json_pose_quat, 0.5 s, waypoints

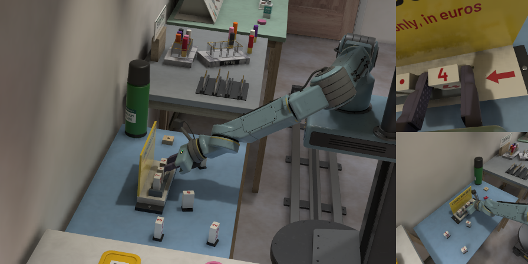R 569 424 72, 84 3 -54, 3 -100 0, 35. Camera 281 2031 1053, 11 -88 -47, -98 -18 9
{"arm": {"position": [0.569, 0.424, 0.072], "rotation": [0.010, -0.878, -0.014, -0.478], "gripper": 0.035}}

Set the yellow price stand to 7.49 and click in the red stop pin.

{"arm": {"position": [0.544, 0.425, 0.090], "rotation": [0.027, -0.881, -0.044, -0.470]}}
